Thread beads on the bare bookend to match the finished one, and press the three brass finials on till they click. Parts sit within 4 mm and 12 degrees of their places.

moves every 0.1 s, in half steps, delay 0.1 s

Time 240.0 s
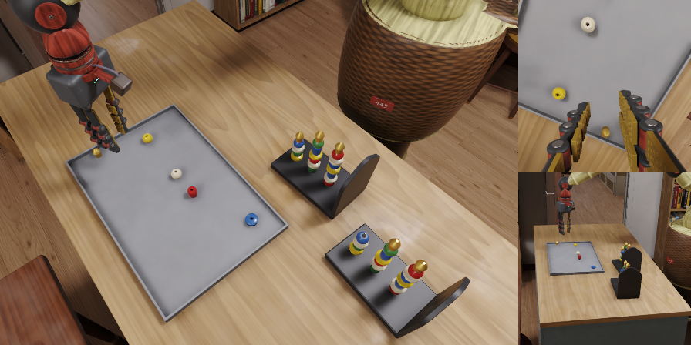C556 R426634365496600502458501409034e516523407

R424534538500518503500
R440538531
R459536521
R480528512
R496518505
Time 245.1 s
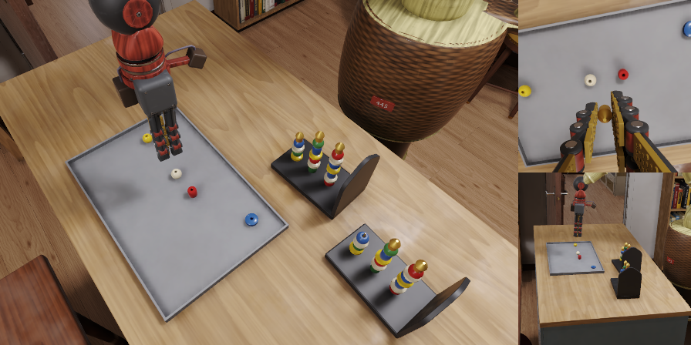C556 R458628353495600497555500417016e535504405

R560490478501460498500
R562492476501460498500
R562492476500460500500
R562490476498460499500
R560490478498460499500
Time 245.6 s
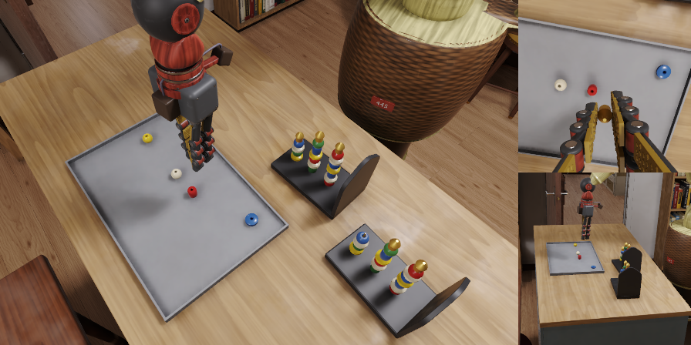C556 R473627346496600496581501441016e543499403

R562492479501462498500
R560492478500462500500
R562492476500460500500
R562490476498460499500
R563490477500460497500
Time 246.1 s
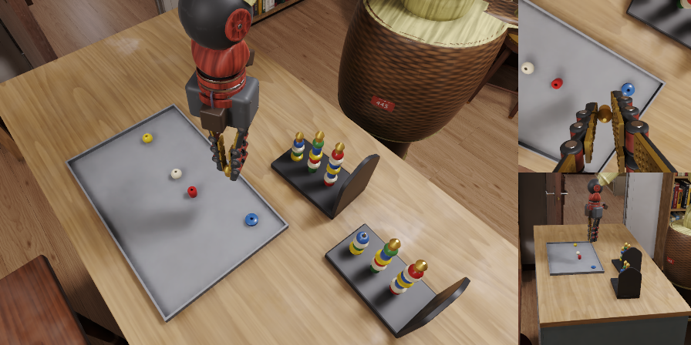C556 R488626340498600495596501472016e550494402

R563492477500460497500
R563492477500460500500
R566492477500462500500
R567490476500462500500
R567492476500460497500
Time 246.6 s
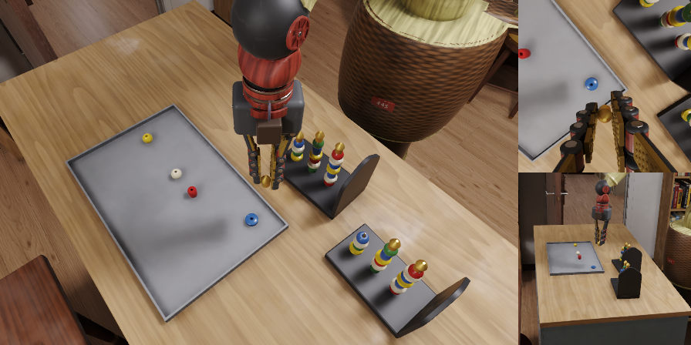C556 R504624334500600495600501507016e558491400

R569492474498460499500
R570490472498460499500
R574490474500460500500
R578490472501460498500
R581490469498462499500
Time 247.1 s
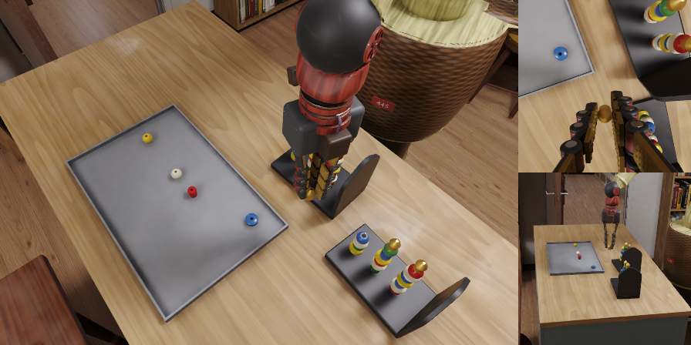C556 R523623326501600496591501541016e567489398

R582492467498468499500
R583498470498476499500
R573508475500486497500
R558516481
R533520489
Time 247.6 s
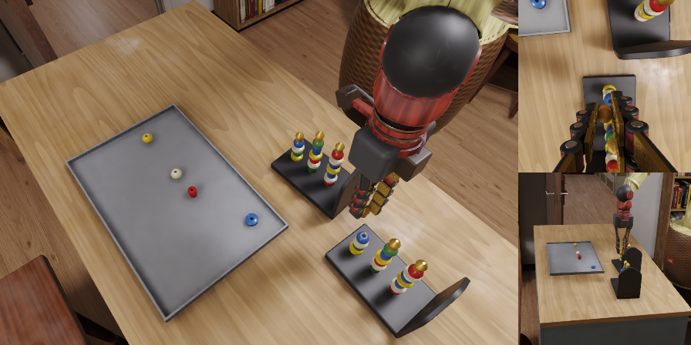C556 R543624318503600496580500560016e576487395

R514520496
hold
R500502503
hold
hold
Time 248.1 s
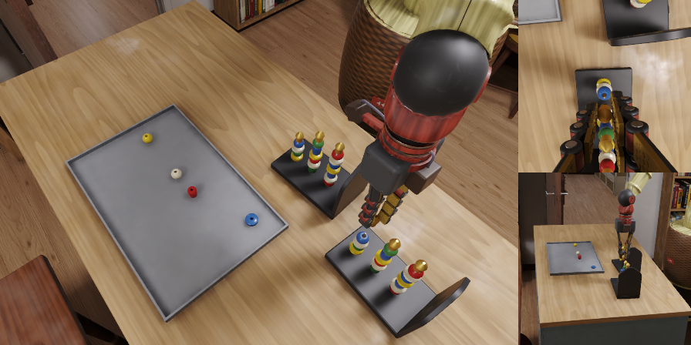C556 R546627317503600496580500560016e577489392

R500496503
hold
R496496505
hold
R496496505
hold
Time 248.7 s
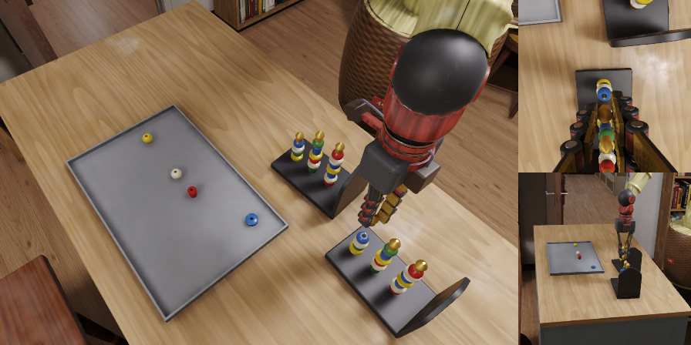C556 R545627317503600496580500560016e576489392

hold
R502506501
R502516501
R502530501
R502538501
R500538503
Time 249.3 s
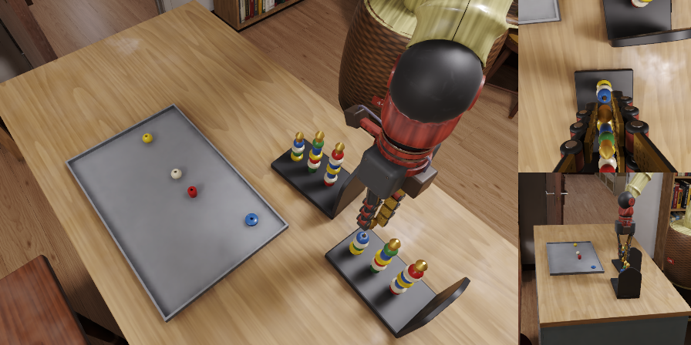C556 R546631317503600496580500560016e576491390

R500530503
R499520504
R501514506
R500506503
hold
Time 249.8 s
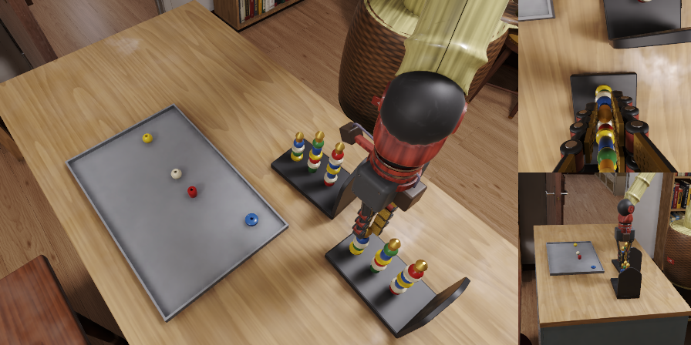C556 R546639317503600496580500560016e574495387

hold
hold
R499500504
R499504504
R499510504
R500510503
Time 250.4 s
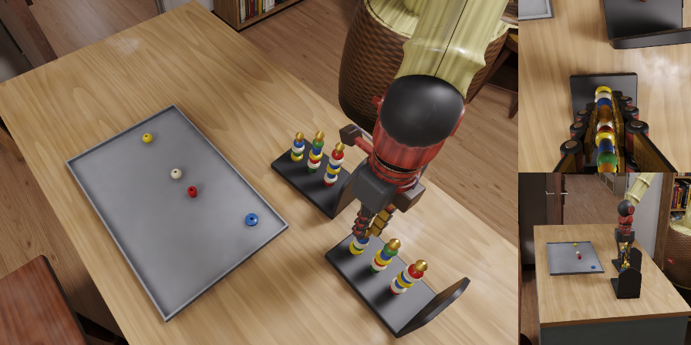C556 R546640317503600496580500560016e574496387

R502514504
R502518504
hold
R501518506
hold
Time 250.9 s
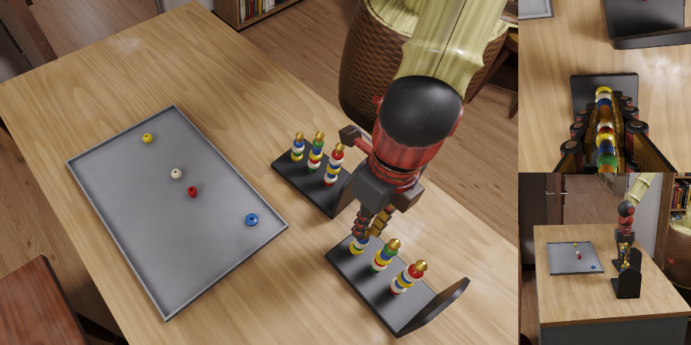C556 R546640317503600495580500560016e574496386

hold
R502510504
R502502504
R500496503
R500490503
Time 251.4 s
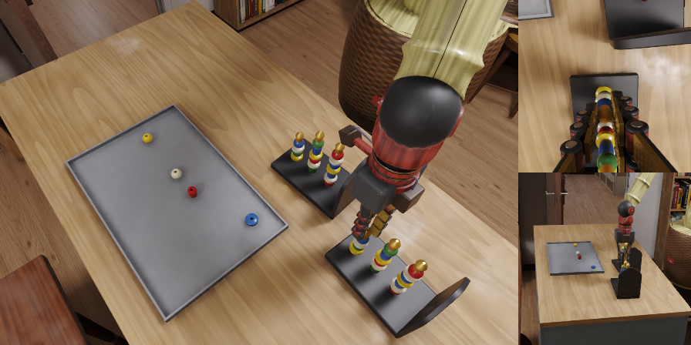C556 R546640317503600496580500560016e574496386

hold
hold
R501494506
hold
hold
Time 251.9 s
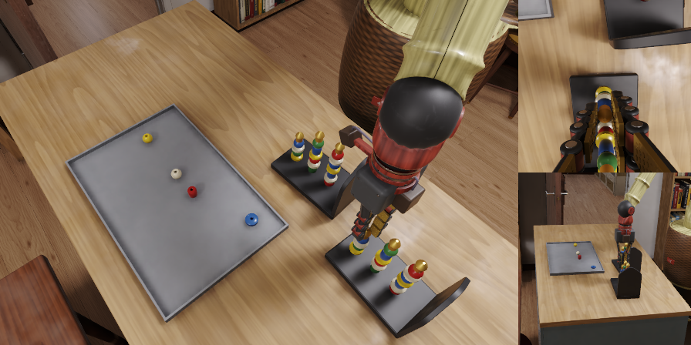C556 R546640317503600496580500560016e574496387

hold
R501494506500500500518
hold
hold
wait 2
R500498503
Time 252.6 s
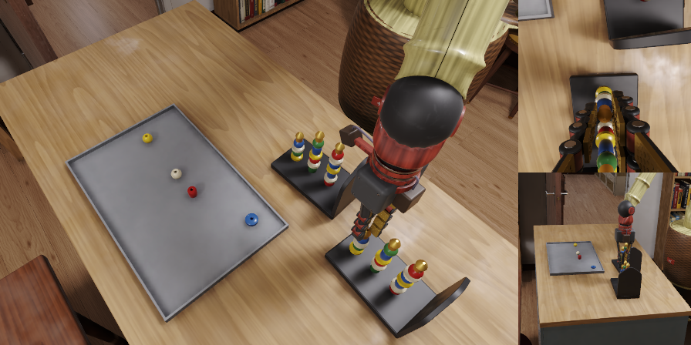C556 R546640317503600496580500560019e574495387

hold
hold
hold
R500484503
R499470502
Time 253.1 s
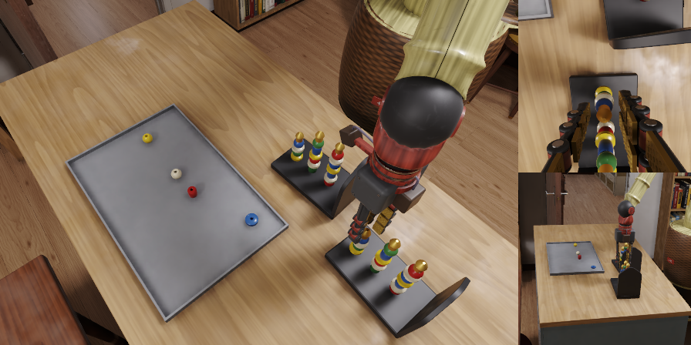C556 R546640317503600496580500560034e574496387

R499448502
R499432504500500500536
R493412505
R486400507
R471394510504500501500
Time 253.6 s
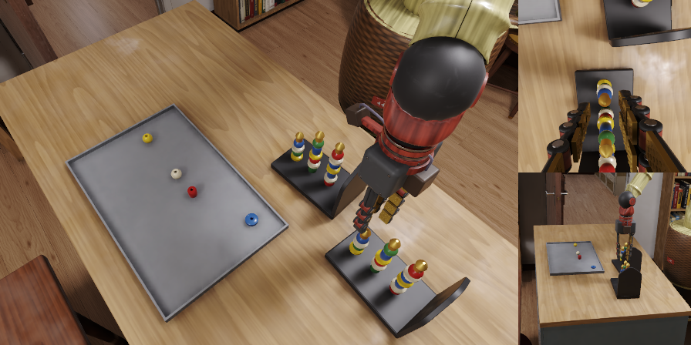C556 R545627317503600496580501560034e577489393

R459400515506500502500
R442418519507500504500
R434440526
R434462526503500503500
R442478522
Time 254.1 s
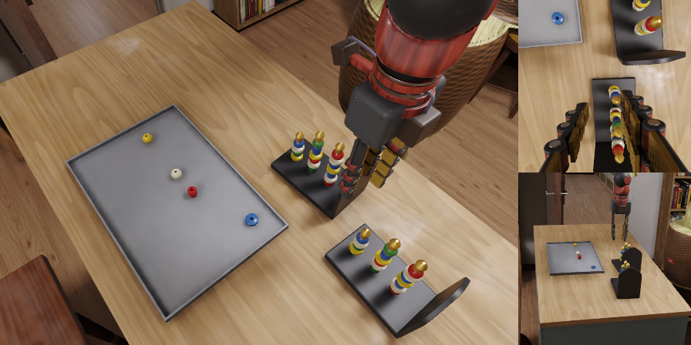C556 R535605321501600499580500560041e576482401

R457488517502500501500
R471494512
R484496507
hold
hold
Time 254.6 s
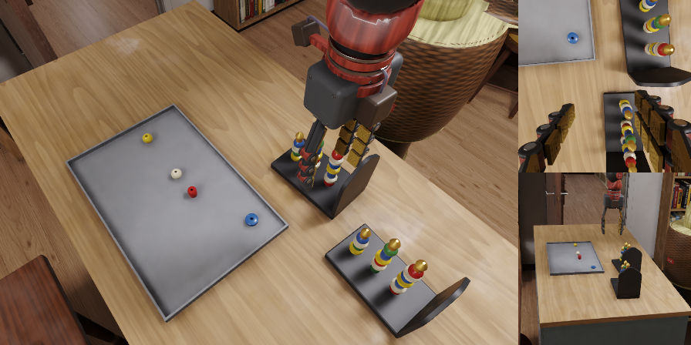C556 R524602324500600500580500560070e573482402

hold
hold
R499498504
hold
hold
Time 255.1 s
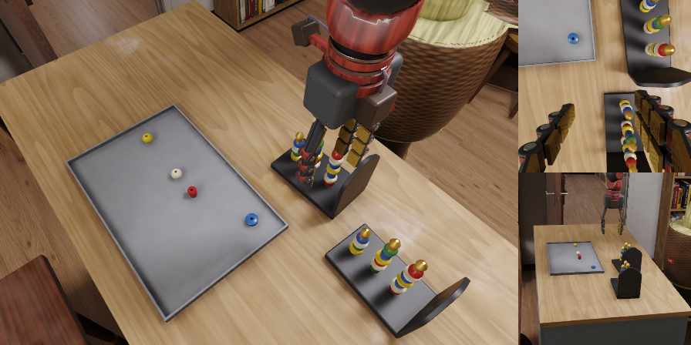C556 R524602324500600500580500560070e573482402

hold
hold
hold
hold
hold
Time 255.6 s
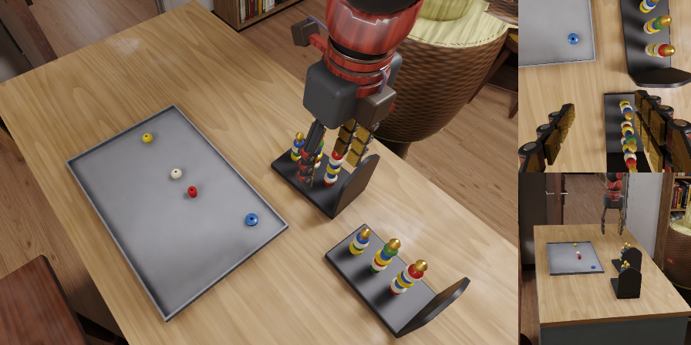C556 R524603324500600500580500560070e573482402

done
